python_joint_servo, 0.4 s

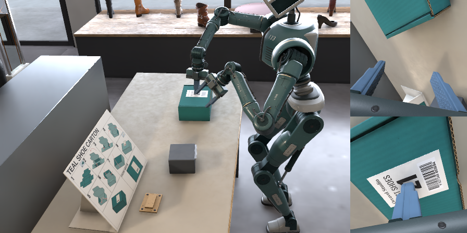R joints 101 18 -117 90 101 -55 -9, 492 -18 98, 9 19 -98, -97 24 -5, 0. L joints 31 40 -36 136 25 -98 100, 451 185 167, 68 -3 -73, -53 67 -52, 78. Torso joints 390. Base. Camera 398 1821 1060, 10 -85 -52, -99 -8 -7
right.servo_j([1.762, 0.309, -2.035, 1.565, 1.756, -0.960, -0.150])
right.gripper.move(0.000)
left.servo_j([0.549, 0.706, -0.622, 2.371, 0.440, -1.713, 1.739])
left.gripper.move(0.078)
torso.move(0.390)
base.move(0.000, 0.000, 0.000)

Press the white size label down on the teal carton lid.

right.servo_j([1.792, 0.328, -2.021, 1.621, 1.756, -0.979, -0.116])
left.servo_j([0.557, 0.714, -0.619, 2.368, 0.465, -1.719, 1.728])
left.gripper.move(0.080)
